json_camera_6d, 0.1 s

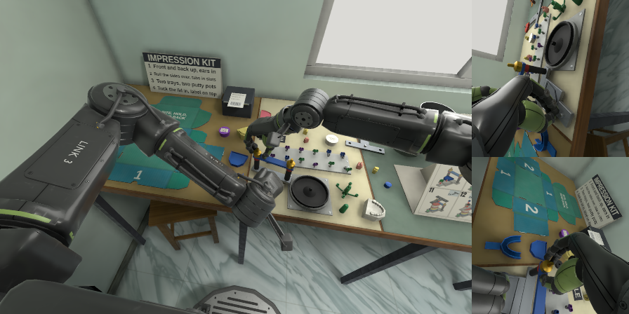R 68 -16 618, 1 65 76, -76 -49 43, 26, tips 15 26 124, 24 67 125, 6 67 125, -10 40 64, -21 39 57. L 69 109 603, -27 32 91, -76 51 -40, 0, tips 10 -39 122, 22 -42 120, 7 -52 124, -10 -41 61, -22 -40 55. Base. Camera 560, 0 -64 -77
{"right": {"position": [0.068, -0.016, 0.618], "rotation": [-0.653, 0.582, -0.484, -0.757, -0.491, 0.431], "gripper": 0.026, "thumb": [0.015, 0.026, 0.124], "index": [0.024, 0.067, 0.125], "middle": [0.006, 0.067, 0.125], "ring": [-0.010, 0.040, 0.064], "little": [-0.021, 0.039, 0.057]}, "left": {"position": [0.069, 0.109, 0.603], "rotation": [0.591, 0.799, -0.106, -0.761, 0.510, -0.400], "gripper": 0.000, "thumb": [0.010, -0.039, 0.122], "index": [0.022, -0.042, 0.120], "middle": [0.007, -0.052, 0.124], "ring": [-0.010, -0.041, 0.061], "little": [-0.022, -0.040, 0.055]}, "base": [0.000, 0.000, 0.000]}

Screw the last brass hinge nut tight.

{"right": {"position": [0.067, -0.018, 0.619], "rotation": [-0.387, 0.710, -0.588, -0.922, -0.294, 0.252], "gripper": 0.026, "thumb": [0.014, 0.026, 0.124], "index": [0.024, 0.067, 0.125], "middle": [0.007, 0.067, 0.125], "ring": [-0.010, 0.040, 0.065], "little": [-0.021, 0.039, 0.059]}, "left": {"position": [0.065, 0.117, 0.610], "rotation": [0.586, 0.803, -0.109, -0.762, 0.501, -0.410], "gripper": 0.000, "thumb": [0.012, -0.042, 0.123], "index": [0.027, -0.055, 0.125], "middle": [0.006, -0.051, 0.124], "ring": [-0.010, -0.041, 0.060], "little": [-0.021, -0.040, 0.054]}, "base": [0.000, 0.000, 0.000]}
